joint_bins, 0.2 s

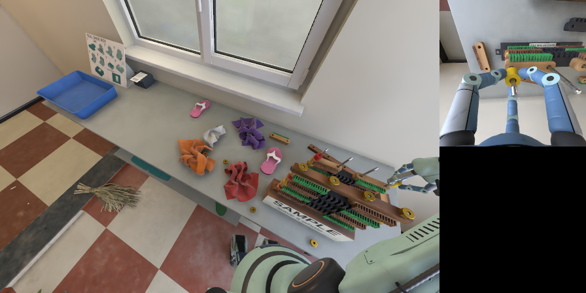R joints 52 37 85 10 58 -97, 341 -426 211, -1 8 -100, 77 64 4, 24, tips 0 -20 146, 18 9 146, -17 9 146. Torso joints 277. Base. Camera 42 220 774, 54 8 -84, 14 -99 0

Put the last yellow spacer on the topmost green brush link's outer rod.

127 134 130 129 120 127 16 128 128 128 128 128 128 128 128 128 128 128 128 128
